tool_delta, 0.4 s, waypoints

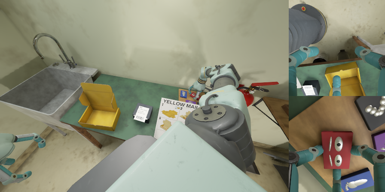R 438 665 596, 0 100 -1, -95 0 -30, 55, tips 0 -37 146, 31 19 146, -28 16 145. L -388 388 63, 0 100 0, -99 0 -12, 80, tips 0 48 147, 41 -24 146, -41 -24 147. Base. Head -42 49. Camera 691, 0 75 66, 100 0 0

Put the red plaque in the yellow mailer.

R499502486500500500485t500515496i482486493m514492495 L500500500500500500501t500500500i500500500m500500500 B500500500 E500500
